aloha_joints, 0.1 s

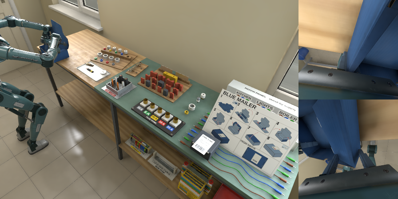R joints 64 41 -68 97 95 -82 51, 441 -104 881, -16 44 -88, -4 -90 -44, 61. L joints 82 20 -97 70 102 -94 46, 467 107 838, -36 3 -93, -6 -100 -1, 9. Torso joints 361. Base. Camera -189 -1788 1810, 56 49 -67, 67 -75 1
[1.431, 0.350, -1.693, 1.225, 1.773, -1.632, 0.807, 0.08, 1.117, 0.709, -1.181, 1.693, 1.661, -1.436, 0.899, 0.56, 0.361, 0.000, 0.000, 0.000]

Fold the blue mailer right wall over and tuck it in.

[1.407, 0.313, -1.695, 1.135, 1.818, -1.683, 0.763, 0.00, 1.172, 0.607, -1.239, 1.570, 1.667, -1.568, 0.906, 0.46, 0.361, 0.000, 0.000, 0.000]
